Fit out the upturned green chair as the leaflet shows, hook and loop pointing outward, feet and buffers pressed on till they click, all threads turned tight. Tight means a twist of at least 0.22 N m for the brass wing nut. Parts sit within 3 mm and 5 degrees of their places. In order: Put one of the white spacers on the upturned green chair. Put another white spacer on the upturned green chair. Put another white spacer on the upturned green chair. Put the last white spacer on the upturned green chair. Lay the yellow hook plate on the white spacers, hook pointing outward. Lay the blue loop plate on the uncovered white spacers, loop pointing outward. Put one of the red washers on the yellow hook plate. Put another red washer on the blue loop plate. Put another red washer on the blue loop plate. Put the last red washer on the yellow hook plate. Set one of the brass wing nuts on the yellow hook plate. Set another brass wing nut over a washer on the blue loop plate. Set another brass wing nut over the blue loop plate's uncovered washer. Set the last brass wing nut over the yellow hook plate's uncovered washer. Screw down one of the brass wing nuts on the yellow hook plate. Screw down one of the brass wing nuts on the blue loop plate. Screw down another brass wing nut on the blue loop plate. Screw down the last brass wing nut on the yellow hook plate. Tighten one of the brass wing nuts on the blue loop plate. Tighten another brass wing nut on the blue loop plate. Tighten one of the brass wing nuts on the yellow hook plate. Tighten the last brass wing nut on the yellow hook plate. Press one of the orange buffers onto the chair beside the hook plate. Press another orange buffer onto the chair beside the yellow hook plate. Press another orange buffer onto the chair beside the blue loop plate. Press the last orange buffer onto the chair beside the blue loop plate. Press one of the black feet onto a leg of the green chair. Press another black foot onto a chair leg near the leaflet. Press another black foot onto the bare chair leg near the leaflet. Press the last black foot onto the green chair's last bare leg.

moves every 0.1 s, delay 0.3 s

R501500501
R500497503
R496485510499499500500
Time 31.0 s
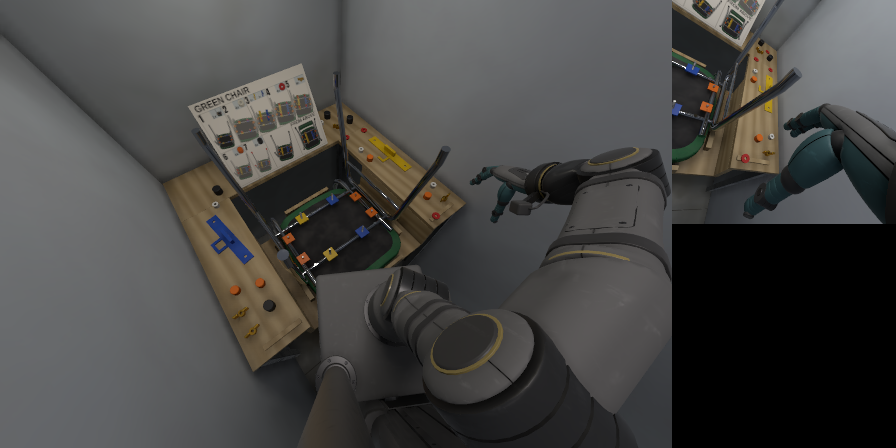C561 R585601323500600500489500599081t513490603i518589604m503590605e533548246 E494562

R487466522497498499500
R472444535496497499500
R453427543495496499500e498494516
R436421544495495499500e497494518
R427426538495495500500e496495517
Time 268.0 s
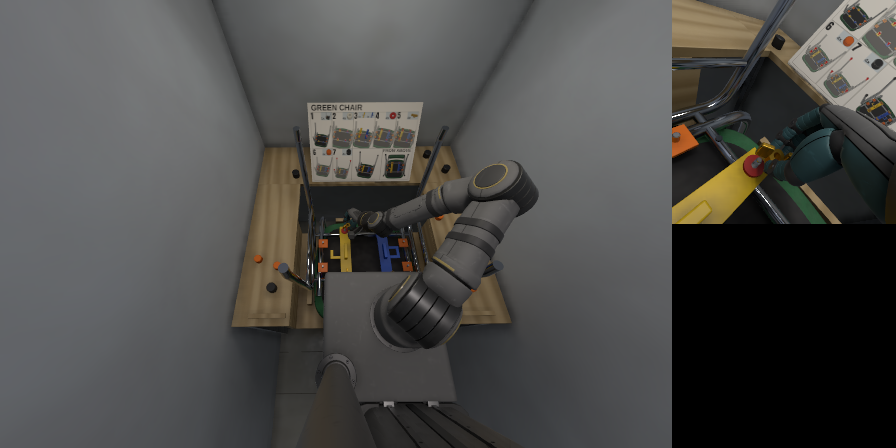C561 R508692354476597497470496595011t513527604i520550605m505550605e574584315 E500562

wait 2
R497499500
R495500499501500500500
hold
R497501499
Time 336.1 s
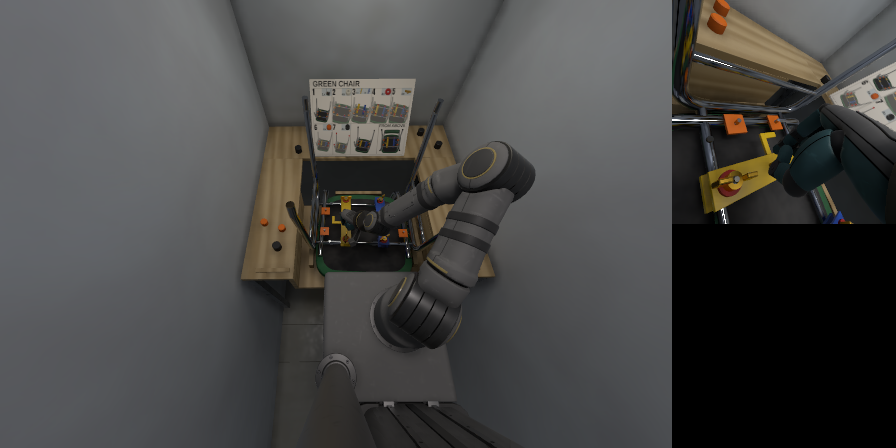C561 R508686351493600504442492581004t516532589i514558608m504539581e567573316 E500562

Rm501507499
hold
R501500501
R505499504498502499500t500499500
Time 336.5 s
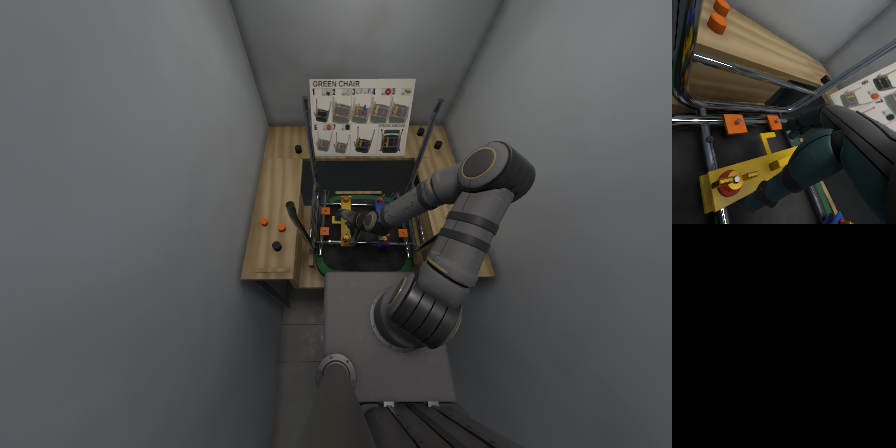C561 R508686351493600504442492581081t513492604i520588605m505586605e567573316 E500562

R512499510495505499500
R526498518492507500500
R539498527490508502500t500503501i500497501m500497500
R549498535488508503500t500509501i500492501m500491500
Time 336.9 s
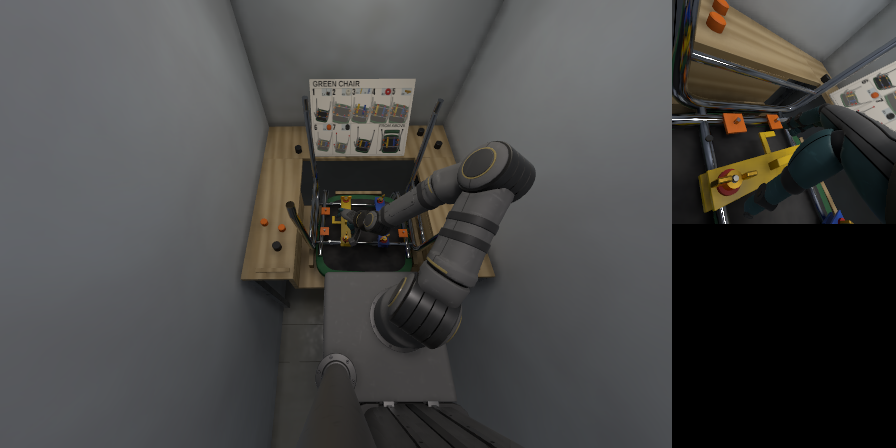C561 R509686351493600504443493582081t512489603i520589604m506590605e567573316 E500562

R553498541486509502500t500513501i500488501m500488500
R551498547484510498500t500512500i500488500m500488500
R547498551483512495500t500511500i500489500m500488500
R542499554485514491500t500512500i500489500m500488500
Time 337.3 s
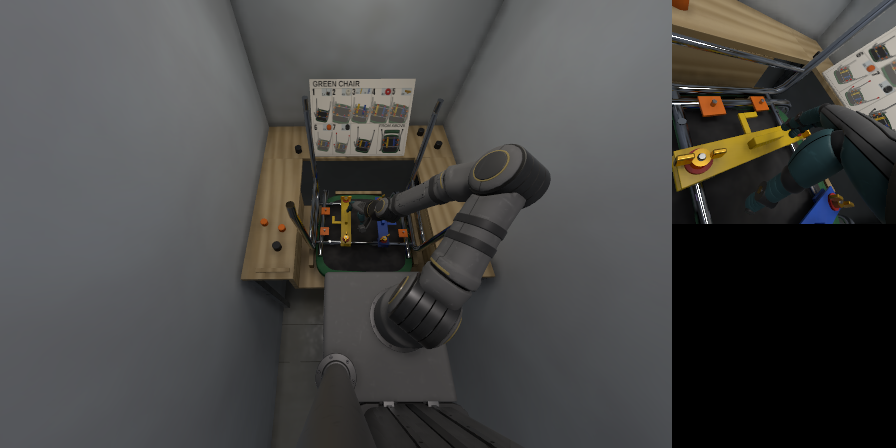C561 R520685359492599493450502587077t513495605i520584606m506584605e570572313 E500562

R539501556487515488500t500514500i500488500m500488500
R535504554491515487500t500512500i500489500m500488500
R531507550493514487500t500501500i500499500m500499500
R524511538495511489500t500505499i500497499m500497499
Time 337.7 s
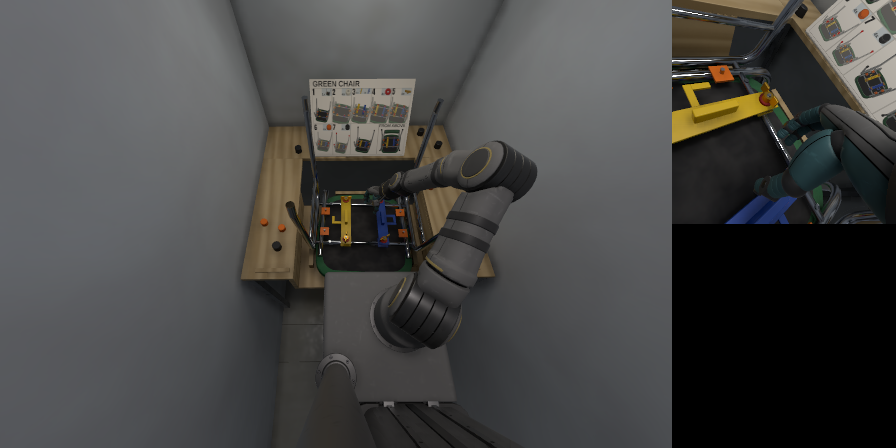C562 R541686372495597476463520591048t513509605i520569606m506569605e572574314 E500562

R516513526497509492500t500502500i500496500m500496500
R509511514t500504500m500495500
R504507506500503497500t500501500i500499500m500499500
Rt500506499i500498499m500498499
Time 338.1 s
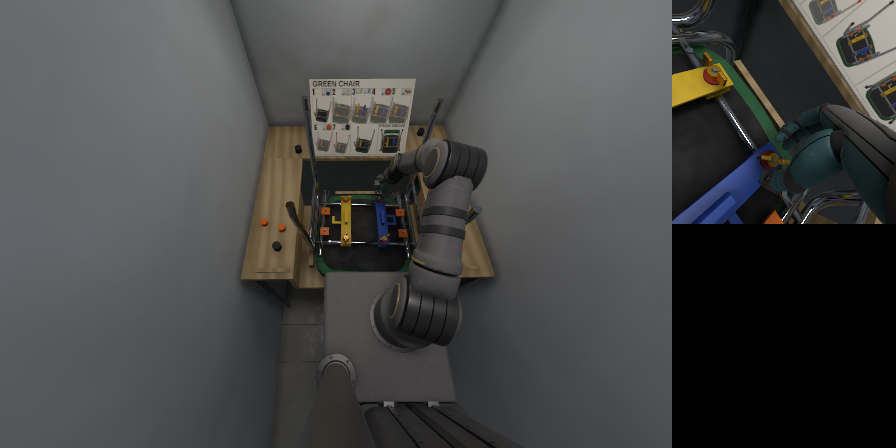C561 R545688389503595468479532593034t513517604i520563605m506563605e554578324 E500562

R501501500500500499500t500501500i500499500m500499500
Rt500502500i500498500
Rt501506499i500496500m500497500
Rt500499500i500501500m500501500
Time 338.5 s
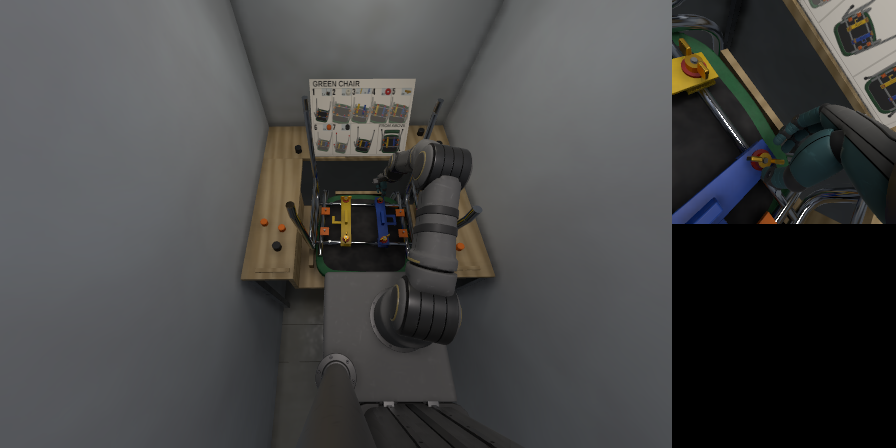C561 R547690391505594468484533593026t513521604i520559605m506559605e550582327 E500562

R500504500500499500500t500499500i500501500m500500501
R501509500500498501500
R501514499
R501517499
R500516499500503500500m500500499
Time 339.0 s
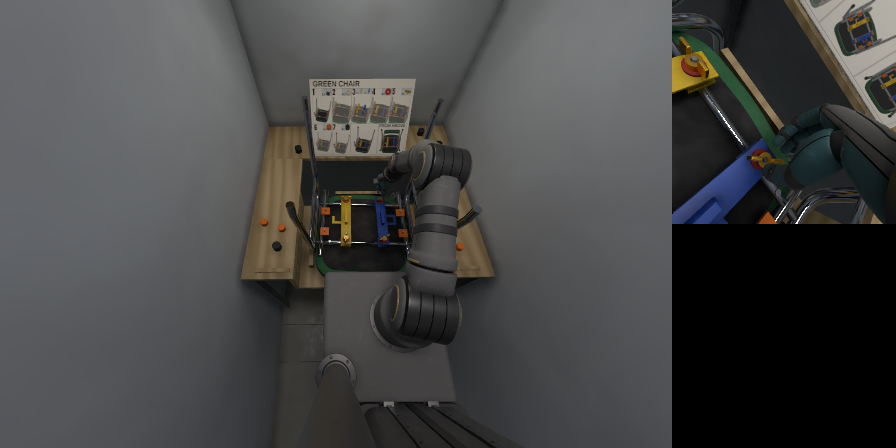C561 R547690391505594467483533593023t513522604i520558605m506558605e550582327 E500562

R500514500500508500500
R501509500500515499500
R502506501500520499500
R501502501500524499500
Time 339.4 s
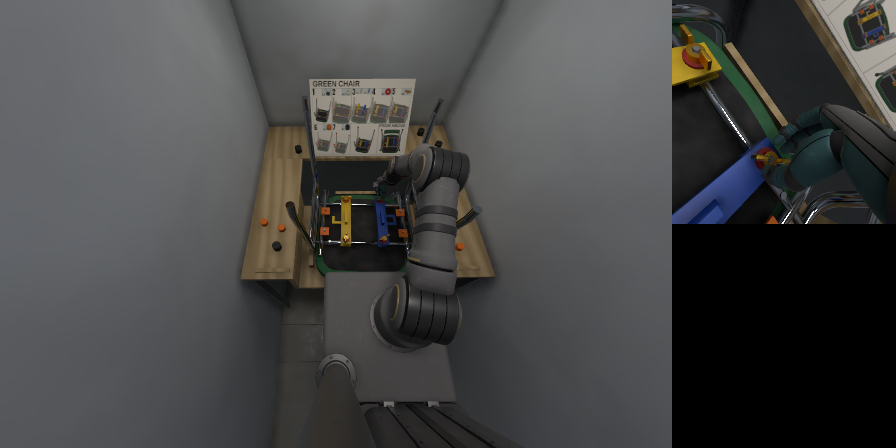C561 R547695391505594467482533593024t513521604i520558605m506558606e551586328 E500562

R501501501500526499500
R501500501500526499500
R502499501500526499500
R502499501500526499500
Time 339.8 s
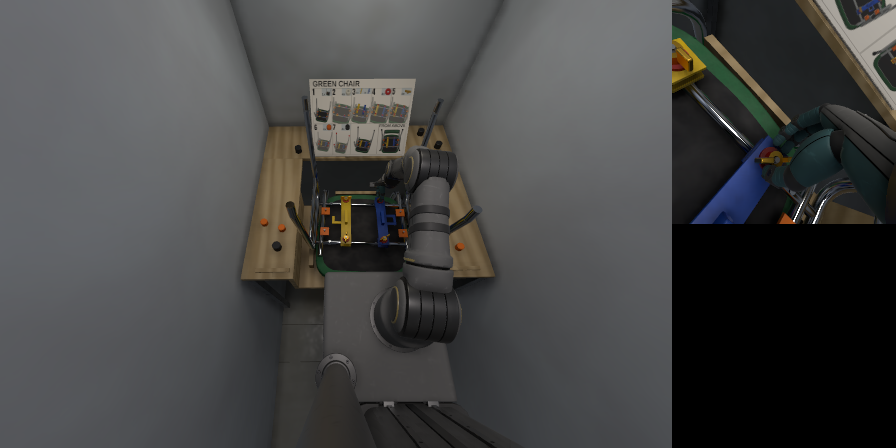C561 R547698391499594467500533594024t513521604i520558605m506558605e546587329 E500562

R502499500500526499500
R501499500500526498500
R501499500500526498500
R502499500500526498500t503501500m499499500
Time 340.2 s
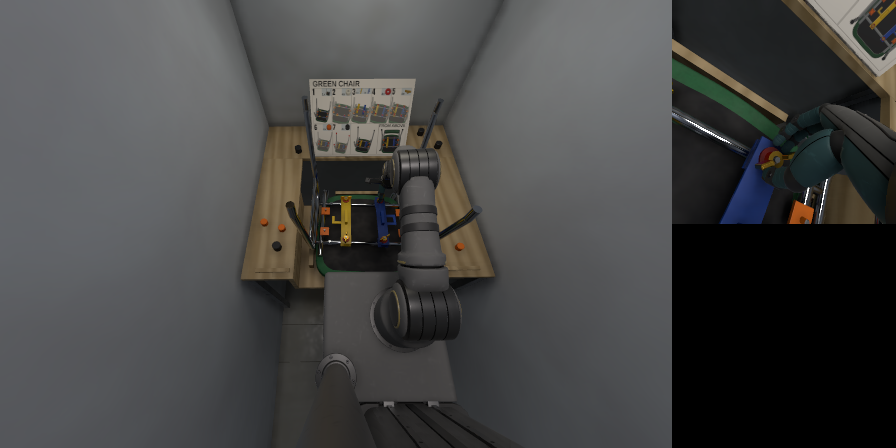C561 R547698391491594468527533590026t511520604i520558605m506559605e538587329 E500562

R502499500500526499500t503501501
R502499500500527499500t504501501
R502500500500527499500m499498500
R502500500500526499500t505501500
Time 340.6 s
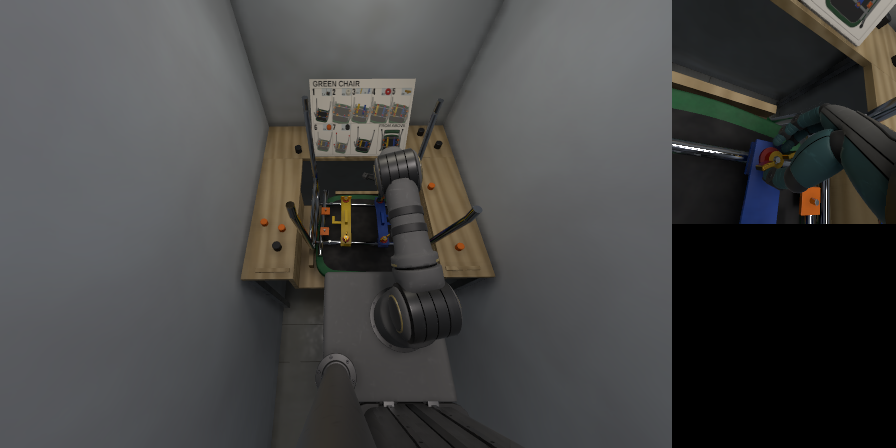C561 R547698391483594472551533579026t511520604i520558605m506559605e530589329 E500562

R502500500500526499500t505502500
R502499499500526499500
R501499499499527499500t506503500m499498500
R501500499499527498500m500497500
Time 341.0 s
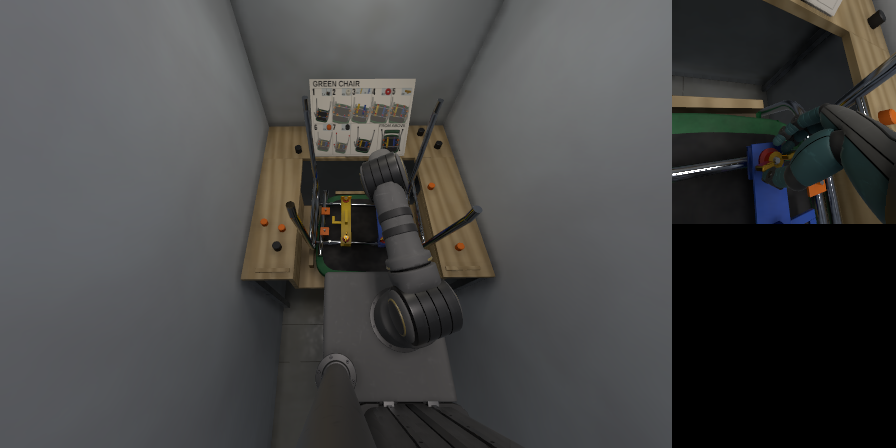C561 R548698392477595477572532561027t511519605i520558605m505559606e524592329 E500562

R501500499499527499500
R501500499500526499500t507503499
R501500499500527499500m499496499
R501500499500527499500t508504499
